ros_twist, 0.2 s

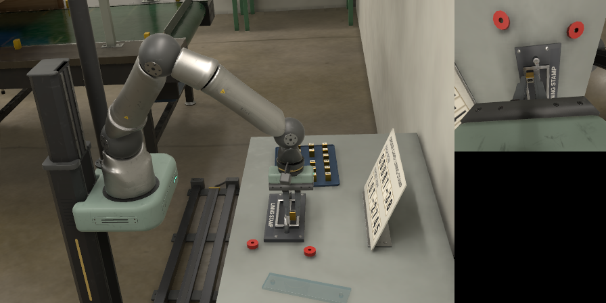R 510 -139 56, -1 0 -100, -100 1 1, 15. Base. Camera 596 -1552 977, -15 87 -46, 99 12 -9

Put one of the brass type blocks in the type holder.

twist: {linear: {x: -0.002, y: -0.003, z: -0.050}, angular: {x: 0.00, y: 0.00, z: 0.00}}
gripper: {position: 0.000}
cmd_vel: {linear: {x: 0.000, y: 0.000}, angular: {z: 0.00}}
